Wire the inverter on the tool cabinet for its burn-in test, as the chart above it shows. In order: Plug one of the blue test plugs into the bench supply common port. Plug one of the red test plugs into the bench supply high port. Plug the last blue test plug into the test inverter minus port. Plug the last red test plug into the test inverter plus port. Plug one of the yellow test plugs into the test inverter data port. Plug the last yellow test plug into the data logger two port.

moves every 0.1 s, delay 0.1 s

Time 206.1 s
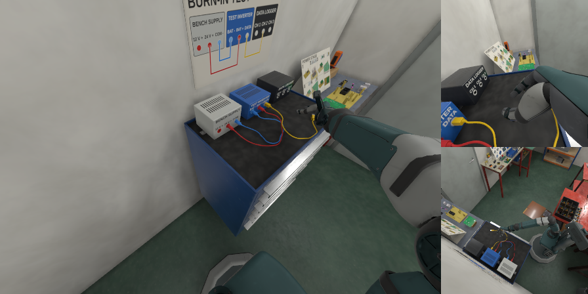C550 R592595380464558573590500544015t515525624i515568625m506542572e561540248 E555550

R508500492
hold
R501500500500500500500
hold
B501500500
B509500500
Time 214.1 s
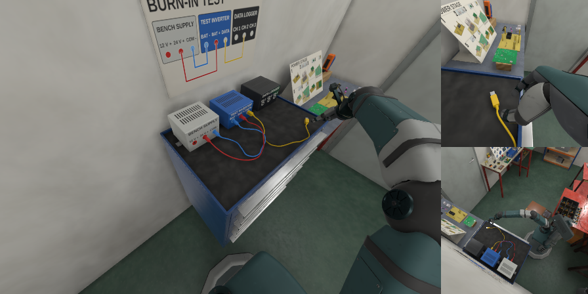C550 R613608379463584539589520541022t516521624i516572625m506543574e573552262 E555550

hold
hold
R492507511500498500500
R484513520500496500500
R484516520500496500500
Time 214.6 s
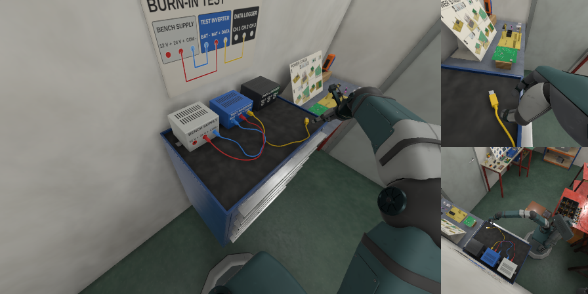C550 R611611382462585537588521543022t516521624i516572625m506543574e573555267 E555550

R487513514
R486507512501498500500
R484502514500497500500
R484501514500497500500
R484500514500497500500
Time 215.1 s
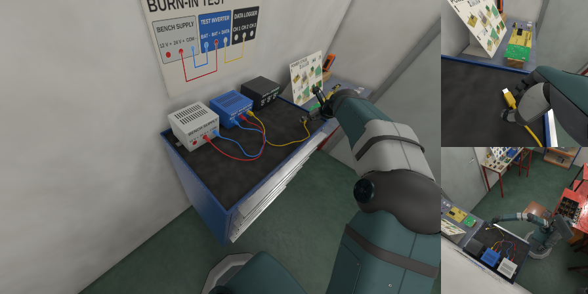C550 R604615389460585535586521547022t516521624i516572625m506543574e572559271 E555550

R484500514500497500500
R485498513501497500500
R492492506501499500500
R500485499503501500500
R505489493507504500500
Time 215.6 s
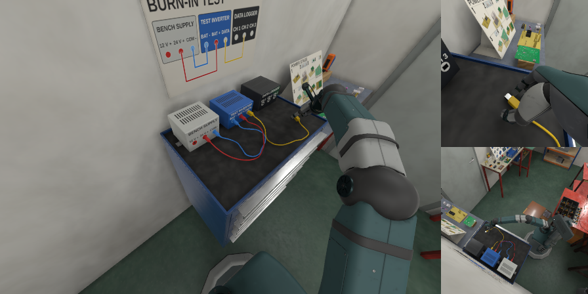C550 R597614395459585533583521551022t516521624i516572625m506543574e570563275 E555550

R506497490512506500500
R507502489515506500500
R507505488515506500500
R507507488515506501500
R507507488515506501500
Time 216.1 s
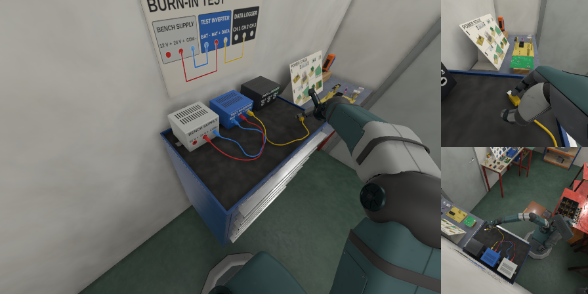C550 R600612392463575554588510546022t516521624i516572625m506543574e568553265 E555550

R507506490514505501500
R506507492512504501500i499500500
R504507494509503501500
R503506495506502501500
R502502498504501501500
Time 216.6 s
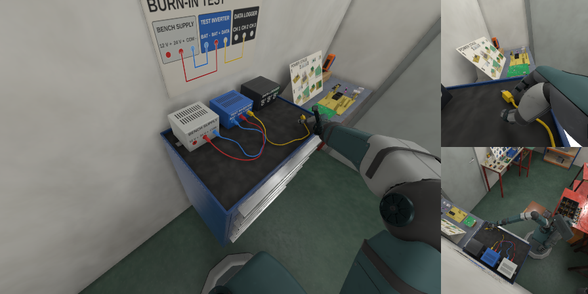C550 R603615387468558575592501539022t516521624i515573625m506543574e568548260 E555550

hold
R500500500500500500500
hold
R501500499t499503500i500496500
R506500497501501500500t500508499i501492499m500500499
R511500495502503501500t500503500i500497500m500500501
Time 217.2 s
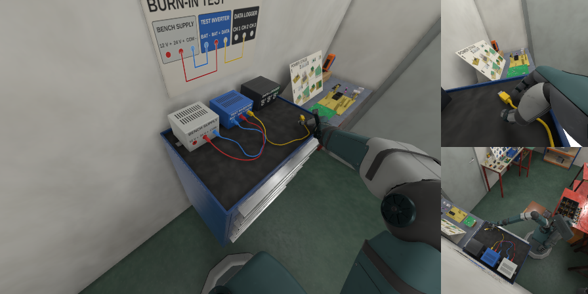C550 R604615386468556576592500538021t515521624i515572625m506543574e568548260 E555550

R513501494502503501500t501509498i501491498m500500499
R512501494502503501500t500498500i500501500m500500501
R508501496t500498501i500502501
Ri499505501
hold
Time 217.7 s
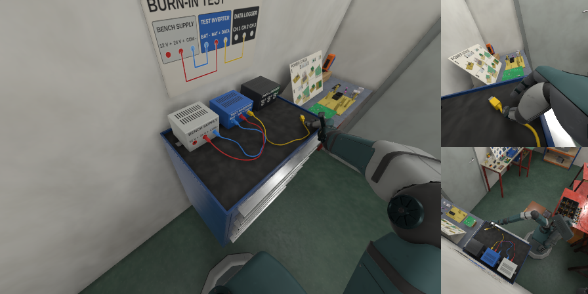C550 R609615384471553580594500534014t515526624i516567625m506543574e570548259 E555550

hold
R496499510500499500500
R492499519500498500500
R492501522500497500500
R493500519
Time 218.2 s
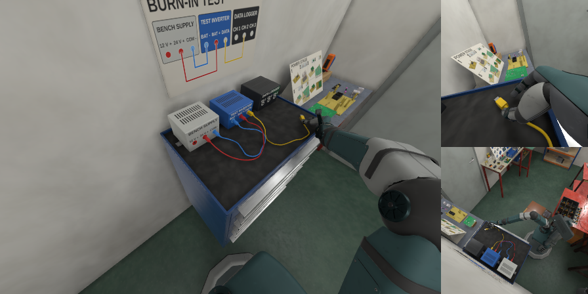C550 R607615389469553579593500536016t515525625i515569625m506543574e570550261 E555550

R496504511500499500500
R498507505
R499506501
hold
Rt499500500
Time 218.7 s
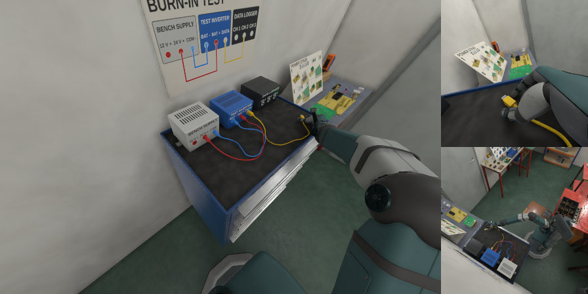C550 R605617394468553579593500538016t516525625i515569625m506543574e570553265 E555550

R500501500t499506500i500495500
Rt499509500i500489500
Rt499506500i500491500
Rt500506499i501496499m500500499
Rt500509497i501494497m500500497
Ri501495498
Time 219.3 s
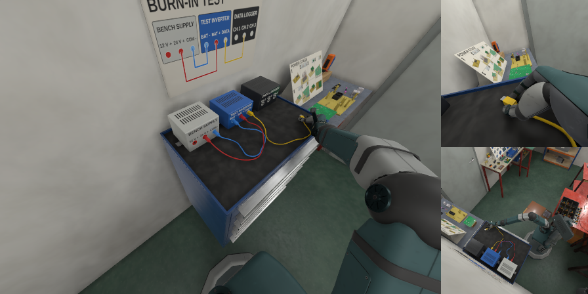C550 R605617394468553579593500538007t516531625i515562626m506543574e570553265 E555550

Rt499507498m500500497
Rt499502500i500497500m500500497
Rm500500497
Rm500500497
Rt499503499
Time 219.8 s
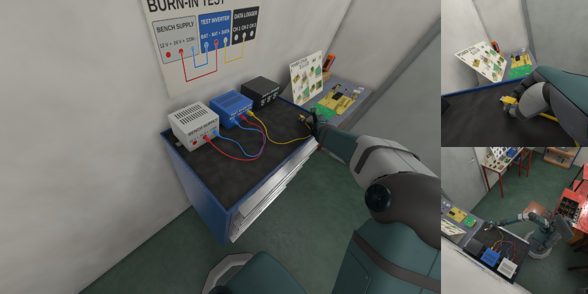C550 R605617394468553579593500538005t516533624i516562625m507544570e570553265 E555550

R500501501499499499500t500505499i501496499m500500498
R499500502494497497500t500506498i501495498m500501498
R498499504488495495500i501494498m500500497
R498498506486493493500m500500497
R497498506485492493500t499502499i500497499m500500499
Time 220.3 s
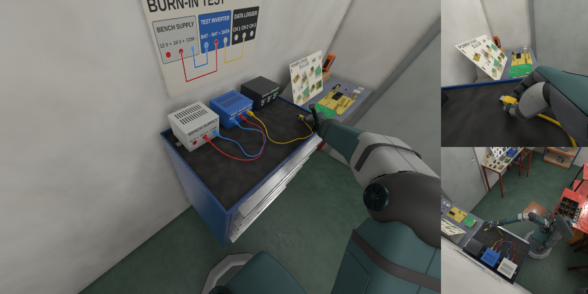C550 R605617395467564570591500542004t516534624i516562625m507544566e570554266 E555550

R497499506486491492500t499502500m500500501
R497499506487491492500m500500502
R498500504492494496500m500500502
R499501502t499503499i500496499
Ri500495499
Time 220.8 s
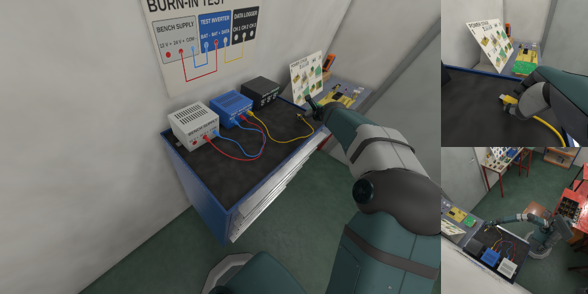C550 R603617396467580550584500554004t516534624i516562625m507544567e571558270 E555550

R500501501500500500500t500504499i501494499m500500499
Rt500505499i501493498m500501498
hold
Rt500506498i501493498m500501498
R500500500t500508498i501491498
R499492500t501513496i502487496
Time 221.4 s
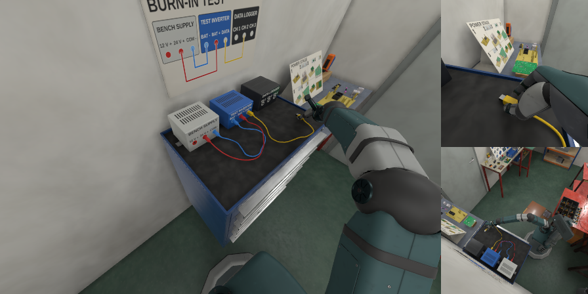C550 R603617397467580550584500554004t516534624i516561625m507545565e571558270 E555550

R496482502501500500500t501511497i502488496m500500499
R482481509503498501500t501507498i501493498
R467487516504497502500t501505498i501494498
R458491520504496503500
R457492521504496503500i501494498
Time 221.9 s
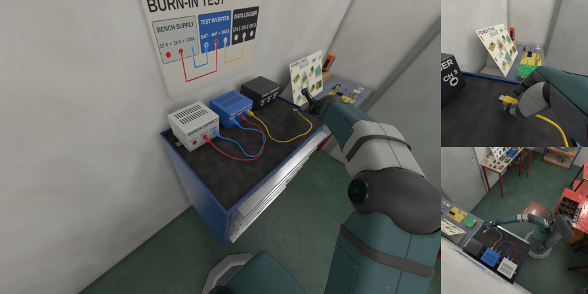C550 R595610400465578552583500556004t516534624i516561625m507545563e568558271 E555550

R461495518504497503500t501507498
R466497516504497503500t501508498i501492498
R475500514503498502500t501507498i501494498
R484504512502499501500t501506499
R491504508501499501500
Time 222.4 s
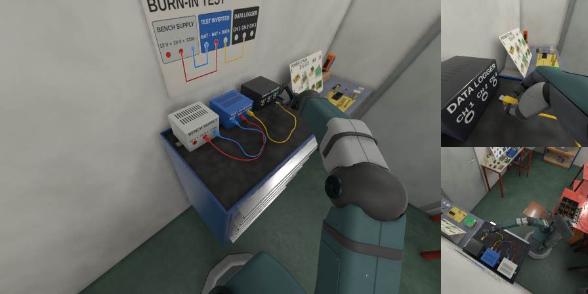C550 R577608410458573554579500561004t516534624i516561625m507545563e562561275 E555550

hold
hold
hold
R498498505498498498500
R496498509497497497500
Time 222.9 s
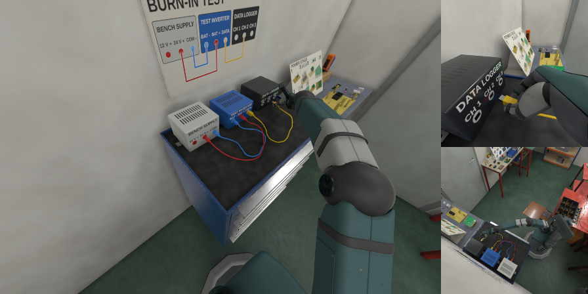C550 R574609412457572554578500562004t516534624i516561625m507545563e561563277 E555550

R495500508497497498500
R495499506
R496499505i500495499
R497500505
R497500504501499500500
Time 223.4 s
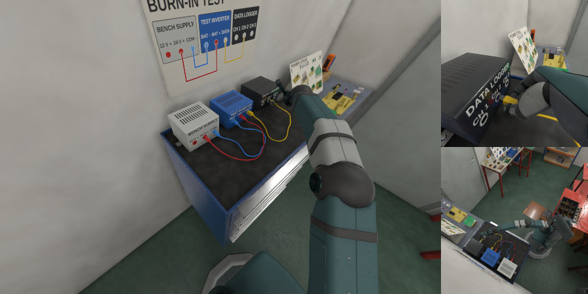C550 R572609416457575550576500565004t516534624i515561625m507545563e561569281 E555550

R497499503i501493498
hold
R500500501
hold
hold
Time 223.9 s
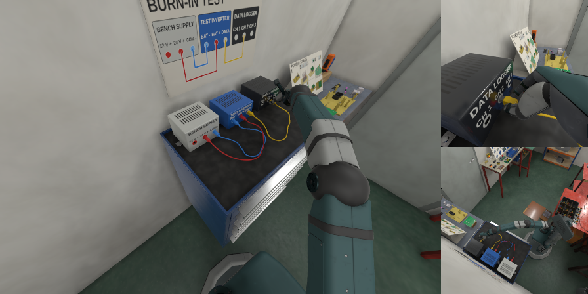C550 R571608417457575550576500565004t516534624i515561625m507545563e561570282 E555550

R499500502t501508498i501491498m500500501
R499501504t502514495i502486495
R497502506t503519493i503480493
R495501506500499500500t504524491i504477490
R493501506t506527489i505474488m500500499
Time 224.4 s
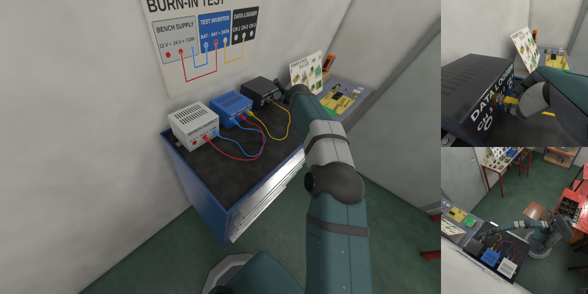C550 R570609419457575550576500566003t514535624i515560625m507545564e561573284 E555550

R492501506500499500500t507530486i506470485
R491502507t508533484i507467483
R490502507500499500500t509536481i508464480
R489502507t508536481
Rt507536481
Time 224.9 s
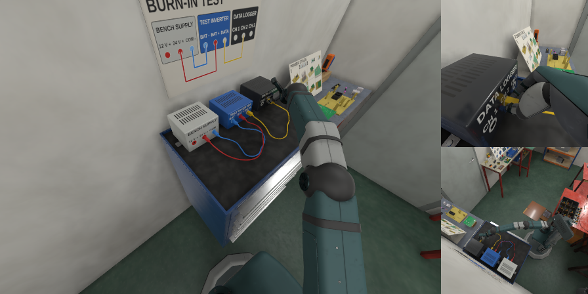C550 R568609421456575549575500566001t513537623i516560625m507545563e560576286 E555550

hold
hold
R496501502
R500500499
R502500498500500500500
R501500498500500500500
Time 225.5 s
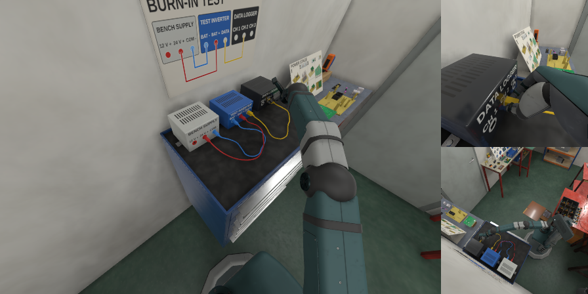C550 R569609420457575549575500566001t513537623i516561625m507545563e561575285 E555550

R501500498
R501500499500500500500
hold
hold
Rt502520492i503480492
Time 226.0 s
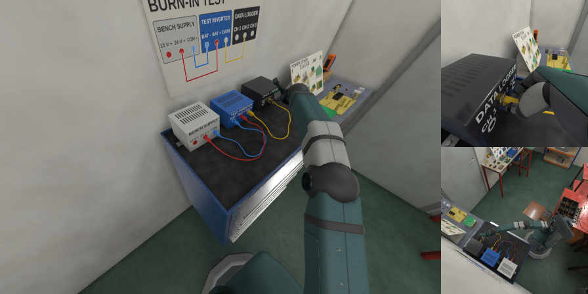C550 R570609420457575550575500566001t514536624i516560625m507545563e561575285 E555550

Rt500501500i500500501
R501500500t500498500i500502500
R502499498t500500499i500500499
R506494493500501500500t500499499i500502499
R511486485500502500500t500501500i500501500
R517479474500503500500t501486500i500513500m500498503
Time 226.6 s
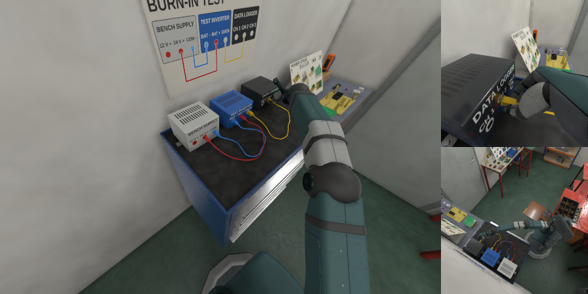C550 R571608419457575550576500565006t514533624i515562625m507545563e561573284 E555550

R522475466500504500500t501473500i500525500m500497505
R523473462499504500500t501476500i500521500m499499509
R522472462499504500500m499500506
R519475467499503499500m499501506
R516478472499503499500m500501503
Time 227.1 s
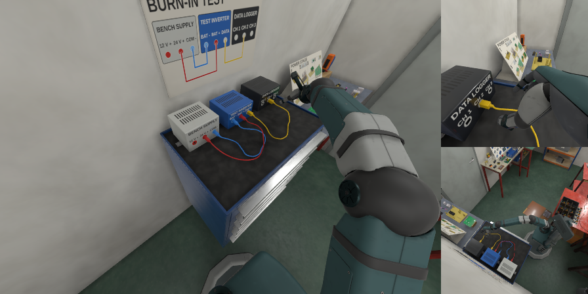C550 R582595401460575553580500560041t515508624i515586625m506543571e563553268 E555550

R512483478
R509487484500502500500
R505493491
hold
R500500500499500500500
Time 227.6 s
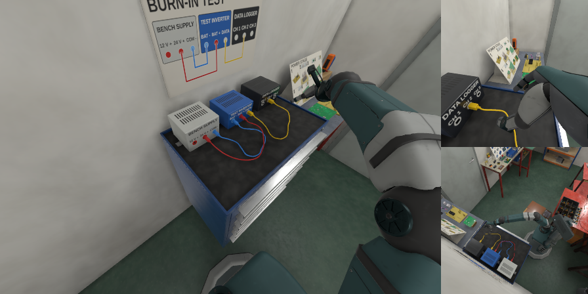C550 R587586391463575555582499557043t515507624i515586625m506544574e563546258 E555550

hold
hold
hold
hold
hold
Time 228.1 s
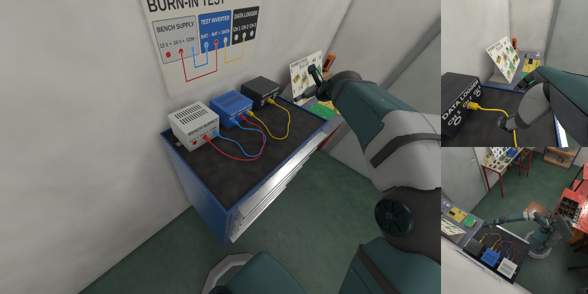C550 R587586391463575554582500557043t515507624i515586625m506544574e563546258 E555550

hold
hold
hold
hold
hold
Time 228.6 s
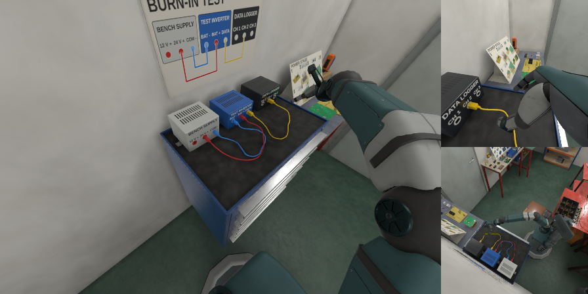C550 R587586391463575554582500557043t515507624i515586625m506544574e563546258 E555550

done
